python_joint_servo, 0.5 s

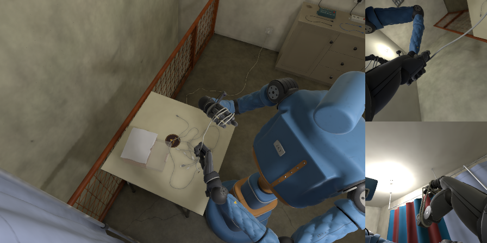R joints 11 26 7 125 142 -53 -17, 322 -174 1628, -29 95 11, 54 7 84, 59, tips 17 8 121, 27 83 124, 6 84 124, -16 84 121. L joints 59 13 -71 86 -49 24 20, 486 -184 1455, 62 -79 0, 79 62 0, 0, tips 65 -95 79, 25 -54 80, 6 -55 84, -14 -52 81. Torso joints 755. Camera 690 181 2377, -21 -48 -85, -93 37 3
right.servo_j([0.187, 0.456, 0.118, 2.175, 2.471, -0.920, -0.292])
right.gripper.move(0.059)
right.move_thumb(0.017, 0.008, 0.121)
right.move_index(0.027, 0.083, 0.124)
right.move_middle(0.006, 0.084, 0.124)
right.move_ring(-0.016, 0.084, 0.121)
left.servo_j([1.037, 0.221, -1.234, 1.500, -0.860, 0.426, 0.350])
left.gripper.move(0.000)
left.move_thumb(0.065, -0.095, 0.079)
left.move_index(0.025, -0.054, 0.080)
left.move_middle(0.006, -0.055, 0.084)
left.move_ring(-0.014, -0.052, 0.081)
torso.move(0.755)

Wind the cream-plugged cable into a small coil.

right.servo_j([0.427, 0.441, 0.013, 2.143, 2.264, -0.526, -0.239])
right.gripper.move(0.070)
right.move_thumb(0.019, -0.002, 0.120)
right.move_index(0.027, 0.085, 0.125)
right.move_middle(0.006, 0.085, 0.124)
right.move_ring(-0.017, 0.096, 0.120)
left.servo_j([1.036, 0.221, -1.234, 1.499, -0.861, 0.426, 0.348])
left.move_thumb(0.066, -0.095, 0.079)
left.move_ring(-0.013, -0.052, 0.081)
